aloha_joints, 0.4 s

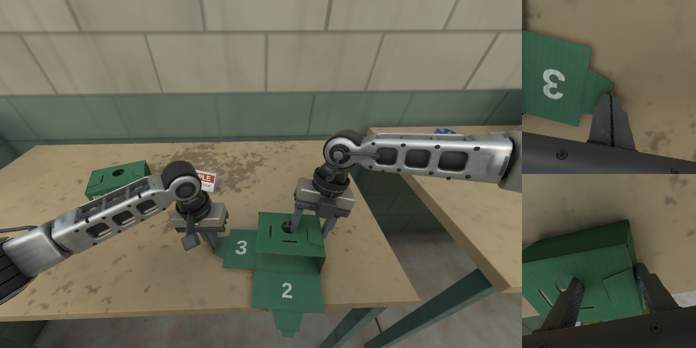R joints 89 31 -104 96 -79 72 63, 413 -77 80, -17 17 -97, -3 -99 -17, 61. L joints 41 41 -55 109 61 -93 56, 395 156 21, 0 -13 -99, -2 99 -13, 1. Torso joints 408. Base. Camera 124 8 490, 75 7 -65, 9 -100 0
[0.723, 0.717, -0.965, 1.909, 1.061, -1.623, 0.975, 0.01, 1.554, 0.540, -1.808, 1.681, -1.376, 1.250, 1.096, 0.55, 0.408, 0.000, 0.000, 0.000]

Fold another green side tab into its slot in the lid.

[0.800, 0.606, -1.075, 1.863, 0.945, -1.794, 1.058, 0.00, 1.540, 0.547, -1.808, 1.678, -1.380, 1.235, 1.086, 0.47, 0.408, 0.000, 0.000, 0.000]
